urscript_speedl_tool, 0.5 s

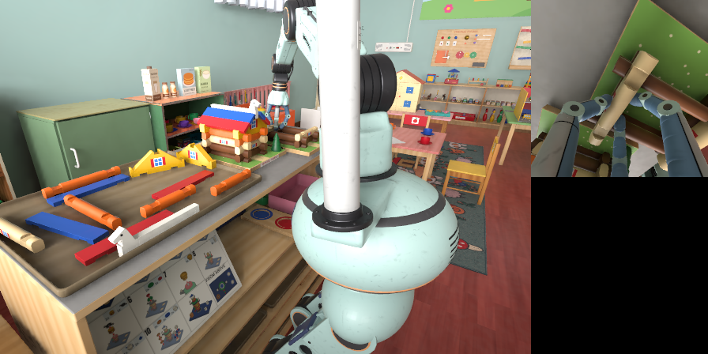R 49 306 1270, -6 100 1, 82 5 -58, 29, tips 0 -20 148, 21 12 147, -20 12 147. Base. Camera 1197, 0 40 92, 100 -1 0

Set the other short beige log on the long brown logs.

speedl(in_tool([0.000, 0.000, 0.006, 0.00, 0.00, -0.02]), a=5)
rq_move(230)
set_thumb([0.000, -0.047, 0.028])
set_index([0.020, 0.040, 0.018])
set_middle([-0.018, 0.039, 0.017])
set_base([0.000, 0.000, 0.000])
